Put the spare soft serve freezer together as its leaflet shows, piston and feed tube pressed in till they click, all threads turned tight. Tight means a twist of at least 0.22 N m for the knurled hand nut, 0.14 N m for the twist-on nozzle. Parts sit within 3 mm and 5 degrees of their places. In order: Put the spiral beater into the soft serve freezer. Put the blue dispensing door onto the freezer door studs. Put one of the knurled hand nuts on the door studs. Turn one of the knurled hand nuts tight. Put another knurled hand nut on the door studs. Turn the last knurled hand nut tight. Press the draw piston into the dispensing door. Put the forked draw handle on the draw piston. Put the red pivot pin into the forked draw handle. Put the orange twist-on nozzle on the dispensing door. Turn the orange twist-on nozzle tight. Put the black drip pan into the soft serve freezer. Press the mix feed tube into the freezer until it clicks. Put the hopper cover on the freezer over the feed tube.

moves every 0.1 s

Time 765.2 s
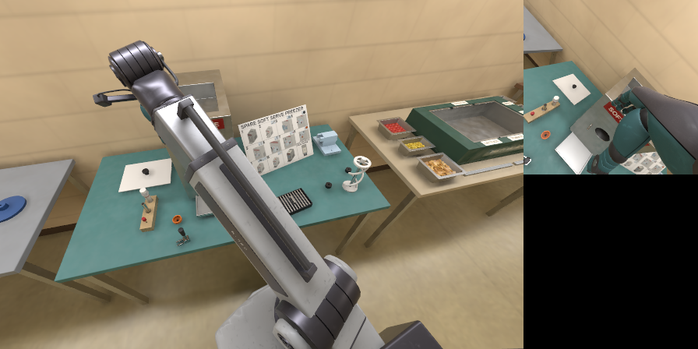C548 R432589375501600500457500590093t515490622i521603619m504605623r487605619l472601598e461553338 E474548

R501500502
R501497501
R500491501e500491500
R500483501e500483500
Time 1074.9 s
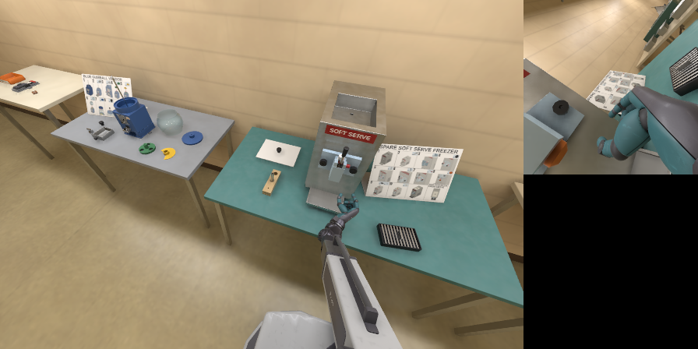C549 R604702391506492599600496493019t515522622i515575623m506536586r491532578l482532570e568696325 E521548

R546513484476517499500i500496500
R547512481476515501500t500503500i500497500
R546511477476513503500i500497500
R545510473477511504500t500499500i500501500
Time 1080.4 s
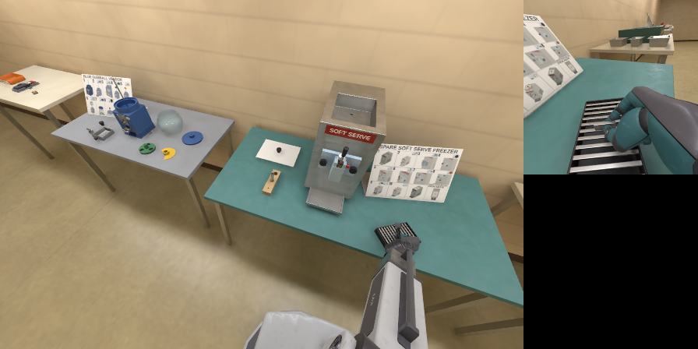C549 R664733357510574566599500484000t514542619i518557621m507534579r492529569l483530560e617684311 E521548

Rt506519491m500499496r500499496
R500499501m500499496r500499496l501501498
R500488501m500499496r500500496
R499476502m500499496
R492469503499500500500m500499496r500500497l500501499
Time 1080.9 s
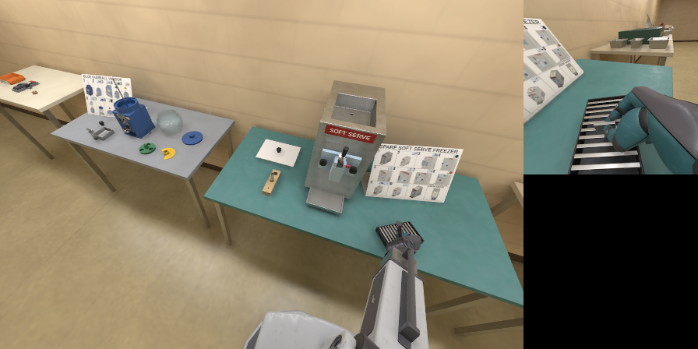C549 R664728358510574566599500484000t514542619i518556621m507533574r492529565l484531557e616680311 E521548

R481468505499500501500m500499496
R466475509499501502500
R454484513499502503500
R448489515498503503500
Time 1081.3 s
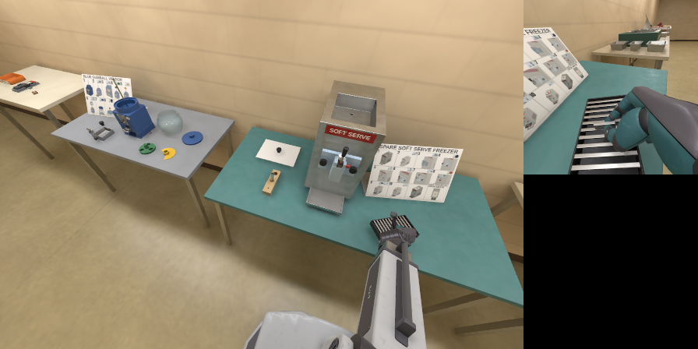C549 R651717361510576565598502483000t513542619i518557621m507532571r492528564l483531556e605670313 E521548

R447491516498503503500
R447493518498503502500
R448493519499503501500
R449494522499503501500t507520490m500500499
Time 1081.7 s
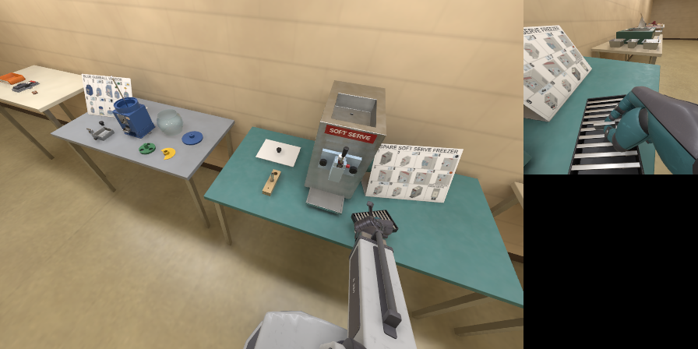C549 R629714367511578562597504477000t513542619i518557621m507532571r492528564l483531556e586665319 E521548

R450496525499503501500
R451498528500504500500
R452499530501504499500
R454500532501503498500
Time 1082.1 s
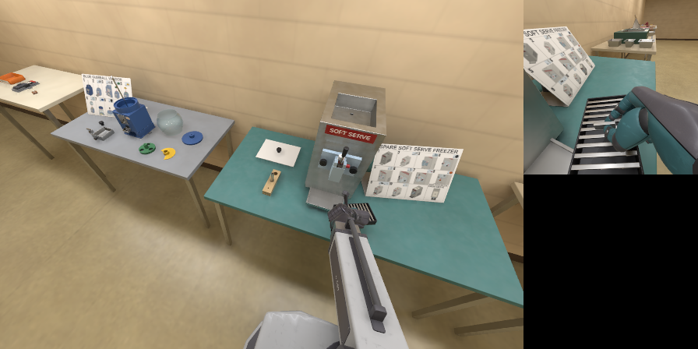C549 R610712376515578561596504472000t514542619i518557621m507532570r492528564l483531556e568665330 E521548

R456501534501503498500
R456502535502503498500
R458503533502503498500
R466503528502502498500
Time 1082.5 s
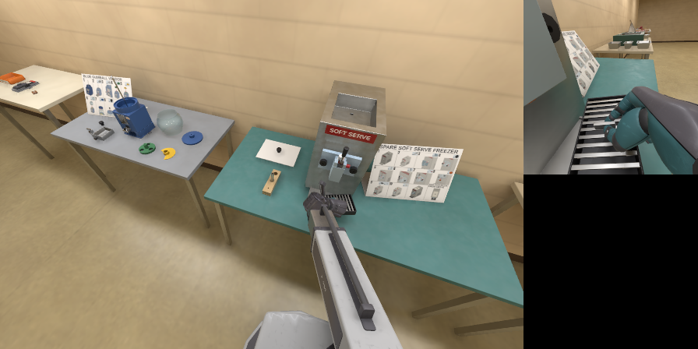C549 R589713392522576562594500467000t514542619i518557621m507532570r492528564l483531556e551667344 E521548

R475502521
R486501512501500500500
hold
hold
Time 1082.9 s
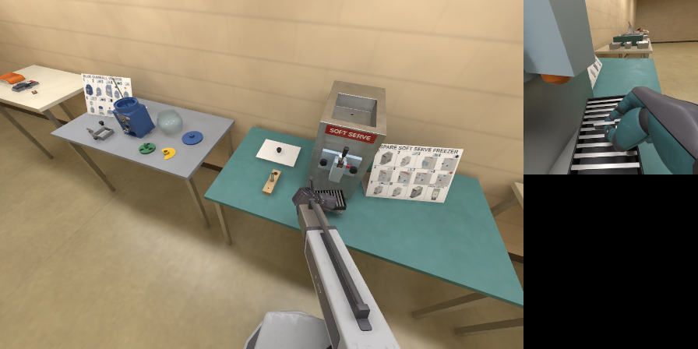C549 R582714397523574563594500466000t514542619i518557621m507532570r492528564l483531556e544669350 E521548

R502499500
hold
Rt508520490
R502499500
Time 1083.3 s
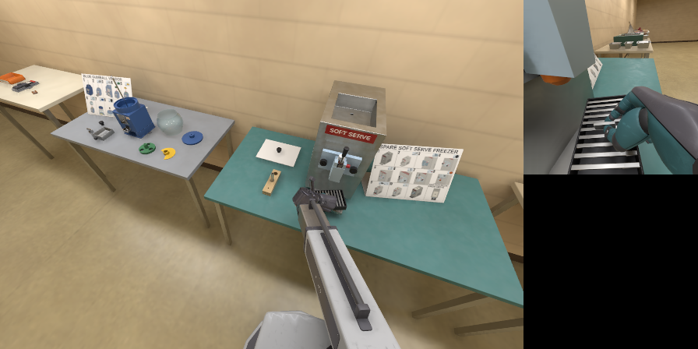C549 R582714397523574563594500466000t514542619i518557621m507532570r492528564l483531556e545669350 E521548

hold
hold
R501499500
hold
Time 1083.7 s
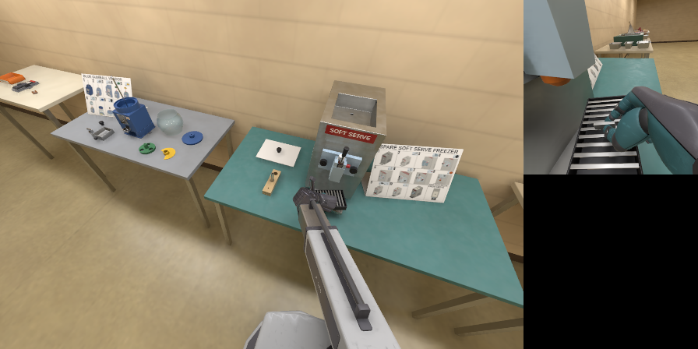C549 R583713397523574563594500466000t514542619i518557621m507532570r492528564l483531556e545669350 E521548

hold
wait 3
R503505507501506502500
R505510514501512504500
R506512518502514504500
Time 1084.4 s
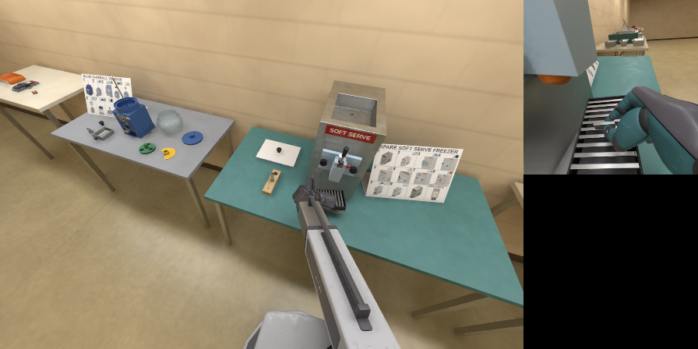C549 R583715400526574561591503458000t514542619i518557621m507532570r492528564l483531556e545670356 E521548

R506512517502514504500
R506512517501514505500
R506511516501513505500
R504506509
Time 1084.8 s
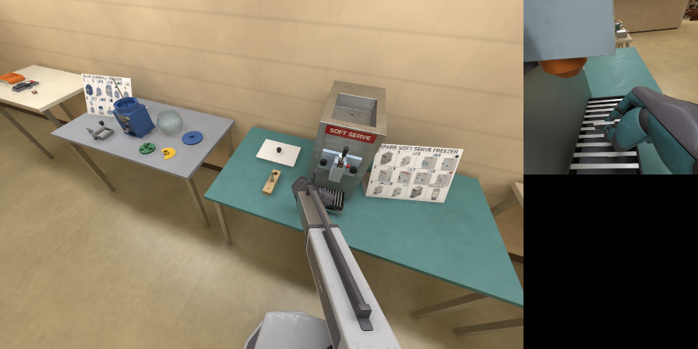C549 R586721407533575557580509441000t514542619i518557621m507532570r492528564l483531556e545674369 E521548

R502502503501503501500
hold
R501499500500500500500
hold
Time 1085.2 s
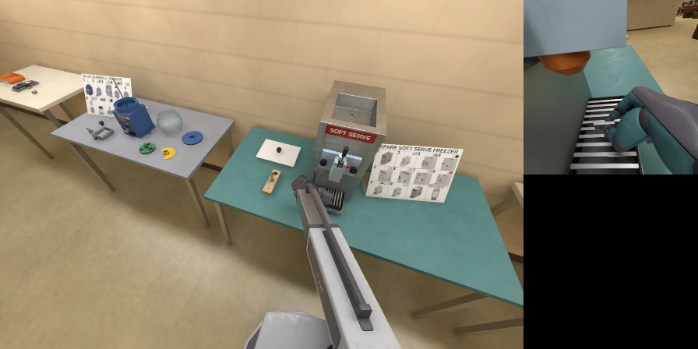C549 R586721408534575557579510439000t514542619i518557621m507532570r492528564l483531556e546674371 E521548

Rt509520490i503478491
hold
hold
hold
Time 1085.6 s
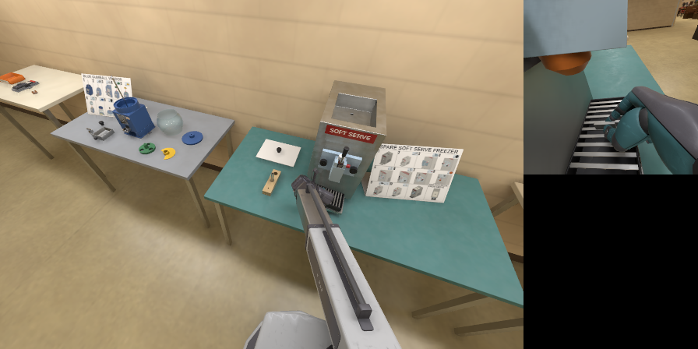C549 R586721408534575557579510439000t514542619i516557621m507532570r492528564l483531556e546674371 E521548

hold
R501503501500499500500
R502506503500498500500
R502507502
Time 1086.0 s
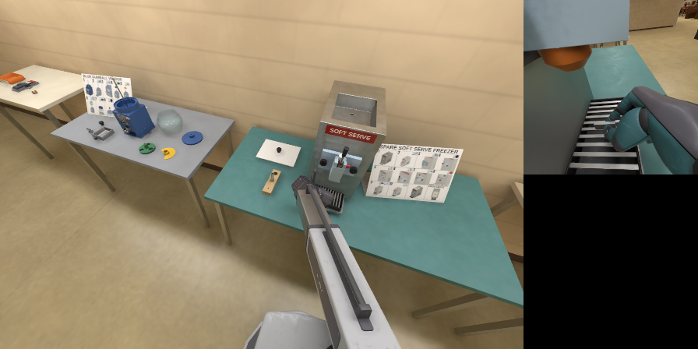C549 R586722409533575557580510441000t514542619i516557621m507532570r492528564l483531556e546675371 E521548

R501507500
hold
R501501500
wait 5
R501501499
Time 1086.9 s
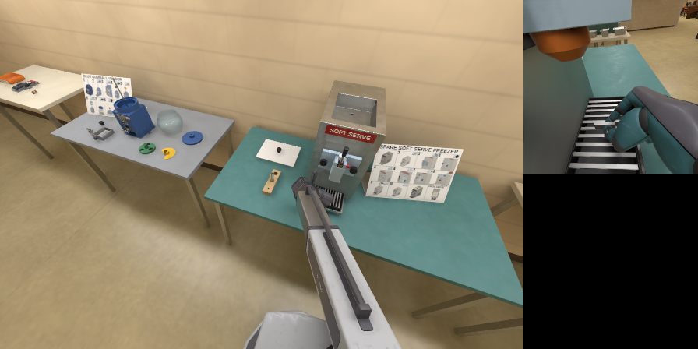C549 R586724408533575557580510441000t514542620i516557621m507532570r492528564l483531556e546677371 E521548

Rt508521489i504478491
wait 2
R501501500t504511495i501489496
Rt500499500i499500500r500500499
R501500500i499500500r500500499
Rt500499500i500501500r499500500
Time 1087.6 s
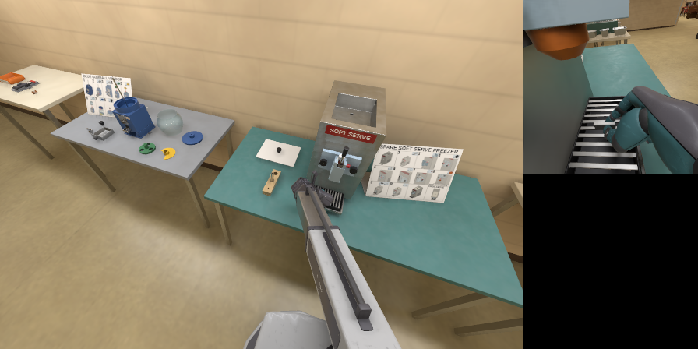C549 R586725408533575557580510441000t513540620i516559622m507532570r493528564l483531556e546677371 E521548

Rr499500500
Rt501499500i500501500r501500500
Rt501495500i499504501m500500501r500500501l500500501
Rt501489501i498508501m500501508r500501505l500499505
Rt501490502i498509501m500501511r499501506l499500509
Ri498510501m500501507l500501510
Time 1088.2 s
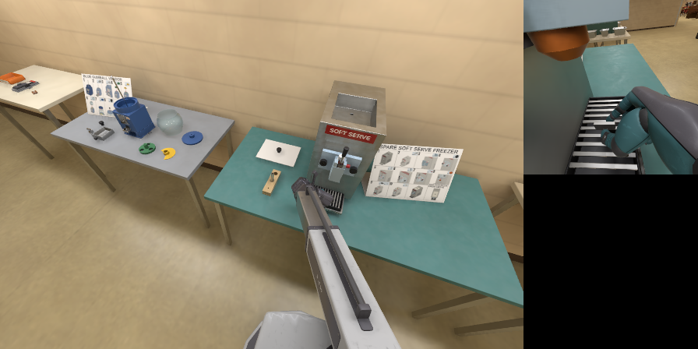C549 R586724408533575558580510441001t515531621i516562622m507533577r492529569l483531561e546677371 E521548

Rt500498501m500503509r499502508l500501505
Ri498508501m500501504l500502504
R500498497i499508500m499502506r500501503l500501502
R497491492r500501502l500501504
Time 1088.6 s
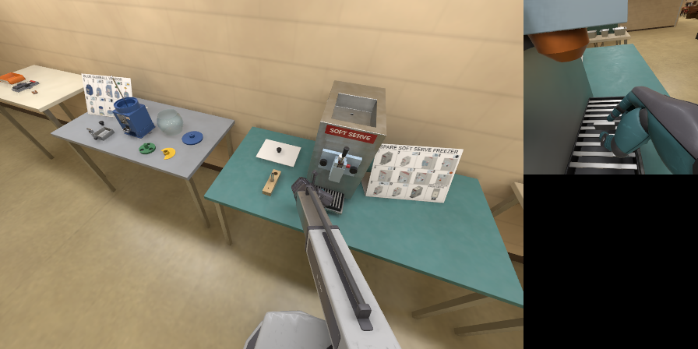C549 R586724408533575557580510441006t515529622i515566623m507535584r491531576l482532567e546677370 E521548

R493483486i500501500
R490476481i500496500m500501501l500500503
R490476481i500495499
R492479485i500497500
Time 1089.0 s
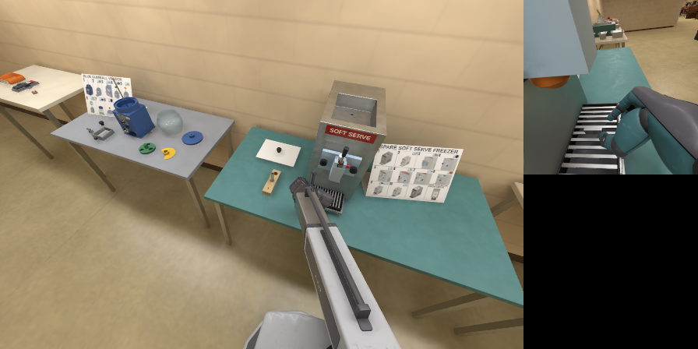C549 R582715401533575558580510441008t515529622i515568623m506536587r491532578l482532570e542668363 E521548

R495486490
hold
hold
Ri500499500
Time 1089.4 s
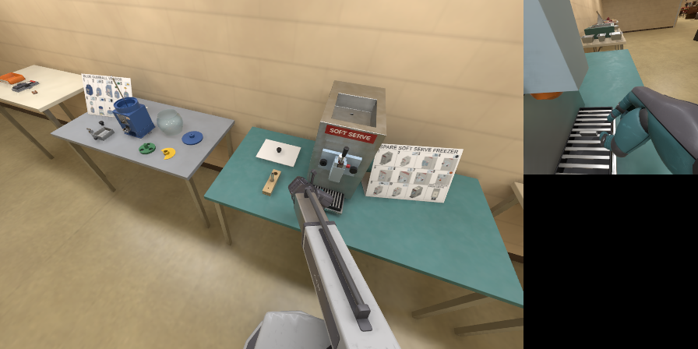C549 R580712398533575557580510441008t515529622i515567623m506536587r491532578l482532570e541665360 E521548

hold
Rt500499500i500502500
Rt500491502i501511501m499506511
Rt500477503i503525500m499520527
Rt500467501i506529498m499549534
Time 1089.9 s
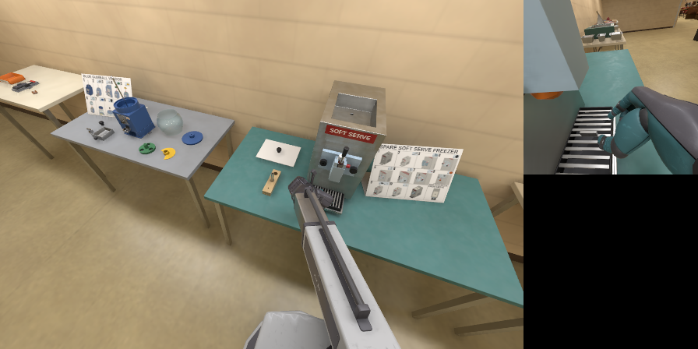C549 R580712398533575557580510441026t515520624i516578623m505543600r491532578l482532570e541665360 E521548

Rt500471498i505524496m501558523
Ri506515496m501545508
Rt500492498m501524500
Ri502503499
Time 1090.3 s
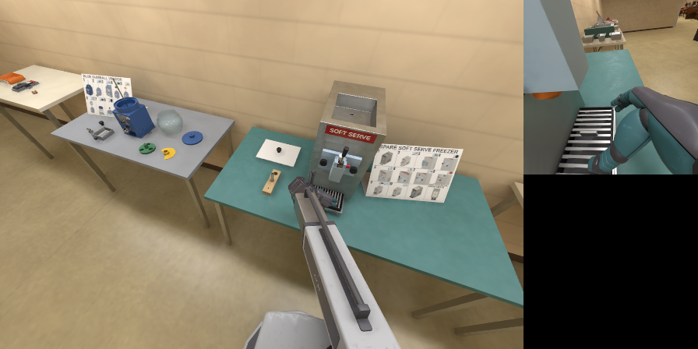C549 R580712398533575557580510441093t515492622i523602620m506599623r491532578l482532570e541665360 E521548

hold
R495499503497495501500t500504500i500497501m500495500
R484497507491488501500t500508500i500493502m500491500
R474495512487481502500t500510500i500491503m500489500
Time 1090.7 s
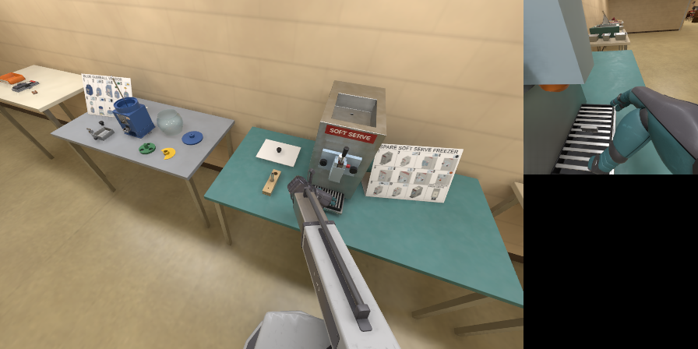C549 R579712399530577556583509444093t515493622i524602620m506602623r491532578l482532570e539664361 E521548

R468494516485477502500t500510500i500492502m500489500
R465494518484475501500t500510500i500492502m500489500
R463494519484474501500t500511500i500492501m500489500
R463493521484473500500t500510500i500490501m500489500
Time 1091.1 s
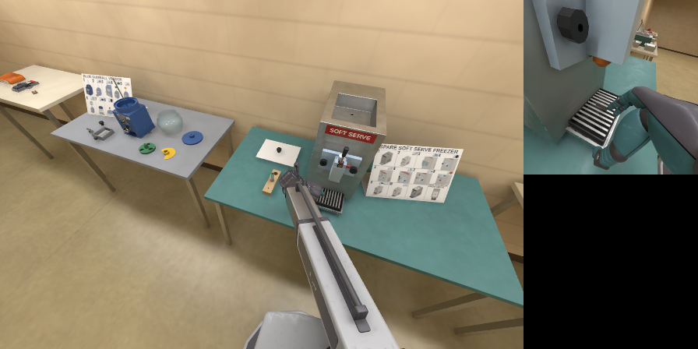C549 R561709406510590542598500478066t515507622i524590623m506586623r491532578l482532570e532659364 E521548

R462494522485473500500t500507500i500490500m500489500
R461493524486472499500t500506500i500489500m500489500
R460493525487472499500t500505500i500489500m501494500
R459493529487472498500t500506500i500495500m501495500
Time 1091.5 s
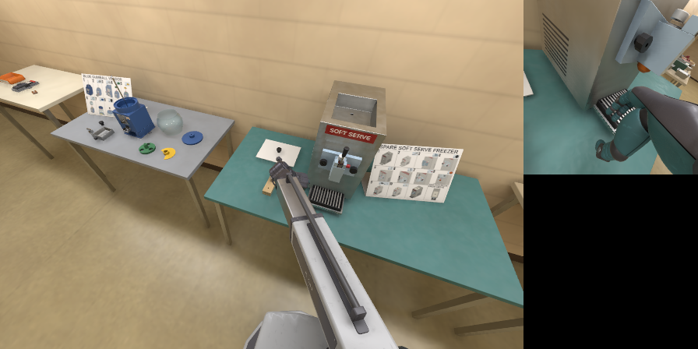C549 R546707414500597526599497513046t515515622i524578623m506573623r491532578l482532570e523654371 E521548

R458493532488473497500t500507500i500495500
R459494535489473497500t500507500i500496500
R460494537491475498500t500502499i500495500m499496499r500499499l501500500
R466494535493479498500i500499500m499500500r500499500
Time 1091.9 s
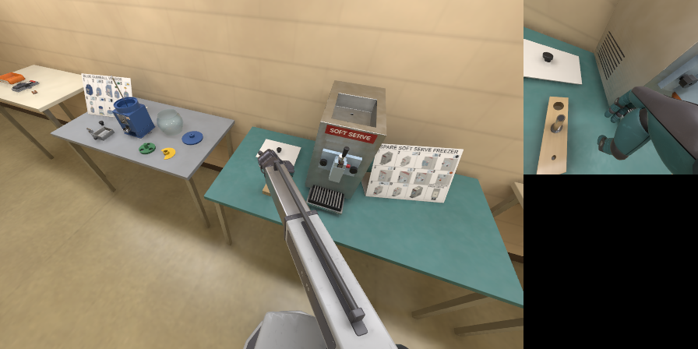C549 R526704428498600506584498554032t515523622i524570623m507569623r491532578l482532570e512650383 E521548

R473496529495485498500t500502500i500499500m500501500
R483497520497490499500t501510498i499496499m500497499r500500498l500500499
R493499510t500500501i499500500m500501500r500500499l500500501
Rt500501500i500501500m500501500
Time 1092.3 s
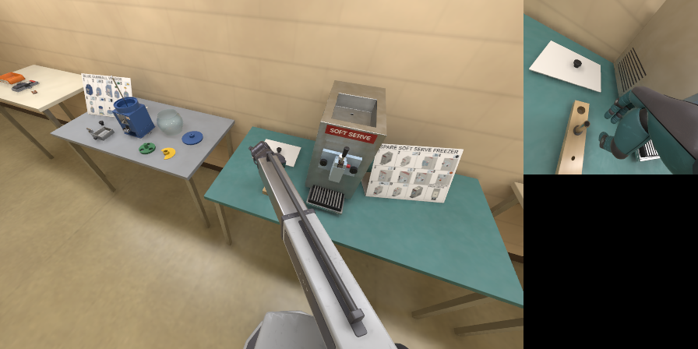C549 R518703437500600500574500567025t516528621i523568623m506568622r492531578l482532570e506648392 E521548

Rt499497501
hold
hold
hold
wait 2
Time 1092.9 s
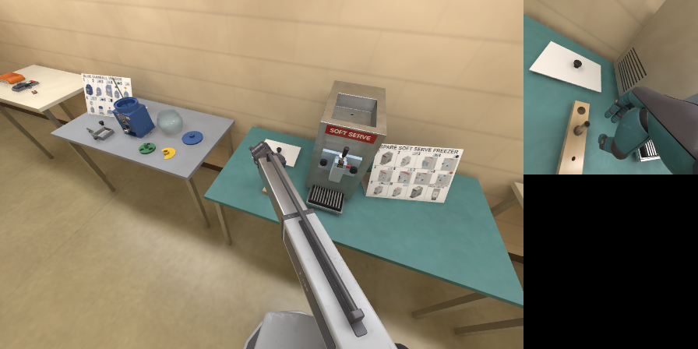C549 R518703437500600500574500567030t515525622i523570623m506570623r492531578l482532570e506649392 E521548

R499510506t500501500
R497522512t501508498i500498500m500497499r500500499l500500499
R496531515t500502500i501500500m500499500r499500500l500501500
R497533513t500504499i500499500m500498500r500500499
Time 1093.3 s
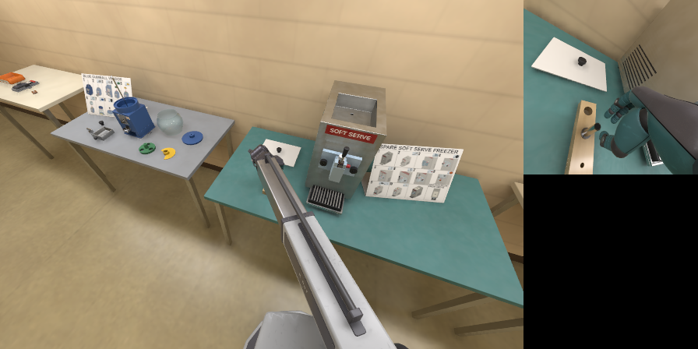C549 R517711441500600500575500567024t515529621i524569623m506568622r491531578l482532570e505656396 E521548

R499529508t501512497i499494499m500494499r500499497l501500498
R500522503500500500500t500499500i499500500m501500500r501500500l501500501
R501512501t500495501i500501500m500502500r500500501
Rt499492502m500503501
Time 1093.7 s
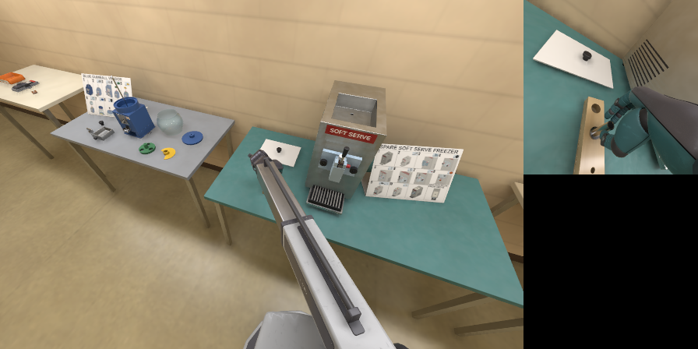C549 R516721443500600500574500567024t515529621i523568623m507568622r492531578l482532570e504664398 E521548

hold
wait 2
Rt500502500i500501500m500498500
Rt500505500i500497500m500495500
Rt500505500i500497500m500495500
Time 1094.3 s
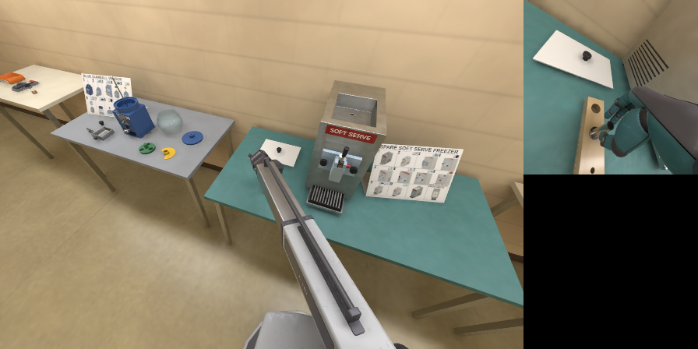C549 R516721443500600500574500567021t515530622i523567623m506565623r491531579l482532570e504664398 E521548

Rt500504500m500495500
Rt500504500i500497500m500495500
Rt500504500i500497500m500495500
Rt500504500i500497500m500495500
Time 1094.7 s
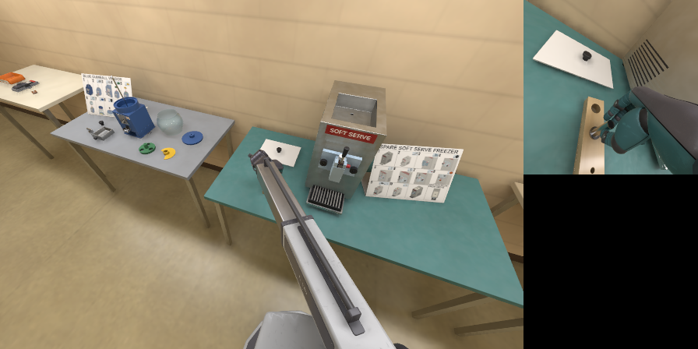C549 R516721443500600500574500567013t515534622i523563623m506560623r491531579l482532570e504664398 E521548

Rt500499500i500497500m500499500
Ri500497500
Ri500497499
Ri500496499
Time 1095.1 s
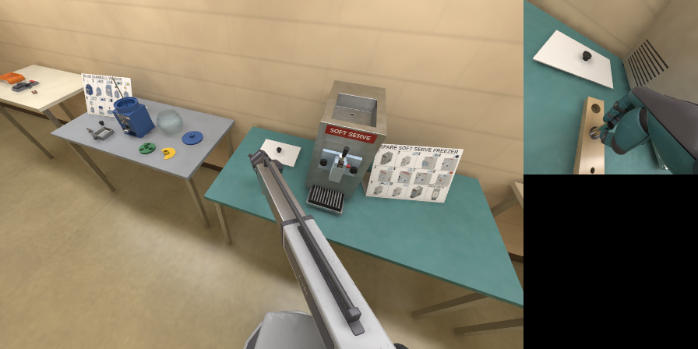C549 R516721443500600500574500567012t515532622i523560622m506559623r491531579l482532570e504664398 E521548

Ri500498500
Ri500501500
Rt500505499i500504501m500497499r500500499
Rt501512496i499500499m499494497r500499497l501500498
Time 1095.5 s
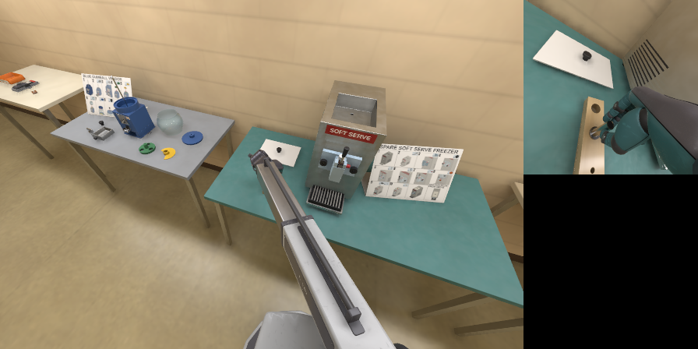C549 R516721443500600500574500567011t515534622i524561623m506559623r491531578l482532570e504664398 E521548

Rt502517494i499496499m499491496r500499496l501499496
Rt500509497i500498499m500494497r500499496l502499496
Rt500509497i500497499m500493497r500499496l502499496
Ri499496499m500492497r500499496l502499496
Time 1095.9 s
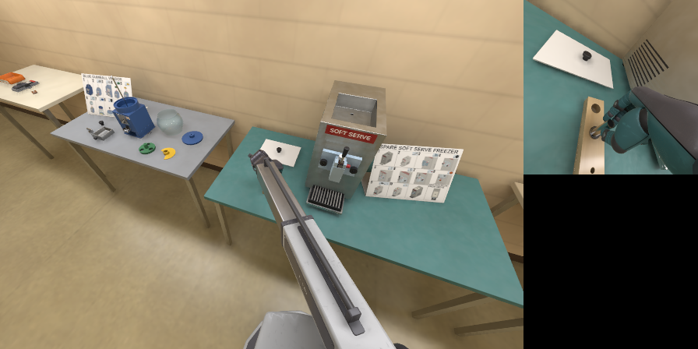C549 R516721443500600500574500567009t516536621i524561622m506559623r492530574l483531565e504664398 E521548

Rt500510496r500499496l501499496
Rr500499496l501499496
R501498500r500499496
R501487500r500499496l500500498
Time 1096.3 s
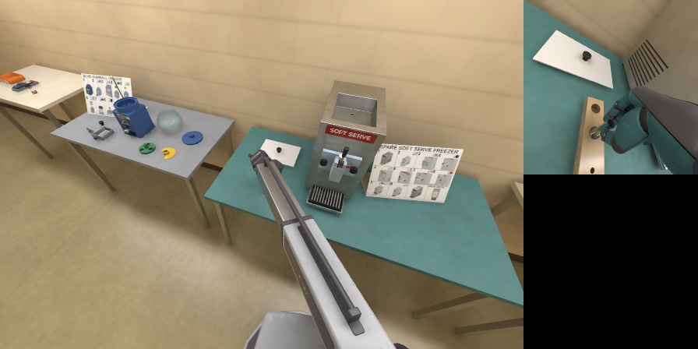C549 R516720443500600500574500567009t516536621i523560622m506558623r492529570l484530560e504664398 E521548

R501475499t499510496i500497499r500499496
R501466499
R501461498r500500496l500501499
R502456494500501500500
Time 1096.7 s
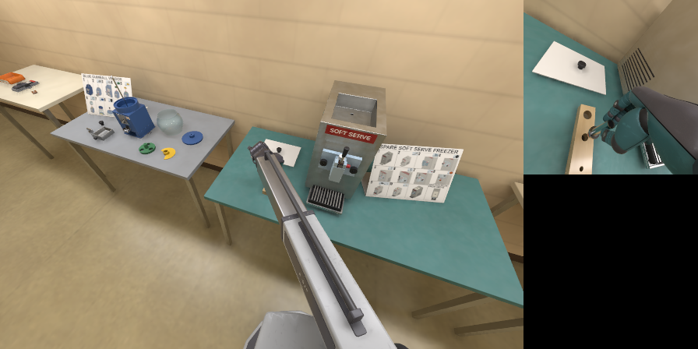C549 R516706442500600500575500567009t516536621i523560622m506558623r492528567l483530558e504653397 E521548

R503451490500502500500
R505448487500502500500t499511496m499492496r500500497l500501499
R507447486499502500500t500512495i499496499m499491495
R510447486499503500500t500514494i499495499m499490495
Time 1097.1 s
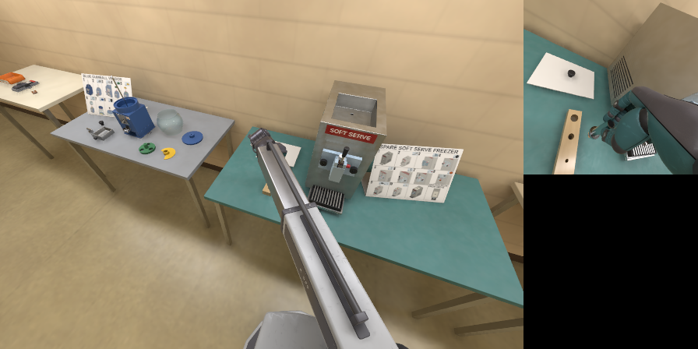C549 R518684437500600500577500564008t516536621i523560622m506558623r492528564l483531556e506634392 E521548

R512447486500503500500t500515494r500501498
R514448486500503500500i499494499
R516448486500503500500
R518449486499503500500
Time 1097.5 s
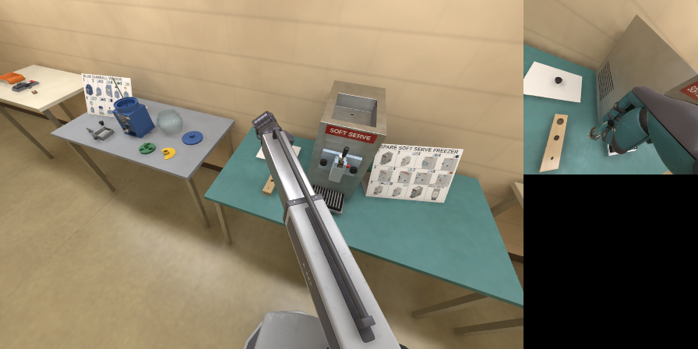C549 R524662431500600500579500561008t515536621i523560622m505558623r492529564l483531556e510615387 E521548

R520450486499503500500
R524452487500503500500
R527453487500503500500
R529454487500504500500
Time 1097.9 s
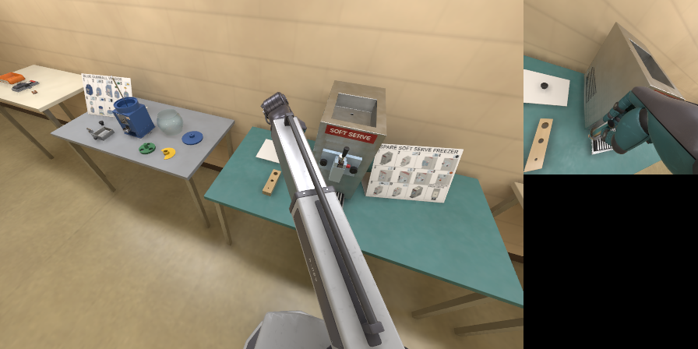C549 R534641425499600500582500557008t515536621i523560622m505558623r492529564l483531556e518597382 E521548

R532455488499504499500
R535458489499504499500
R538459489500504500500
R541462489500504500500
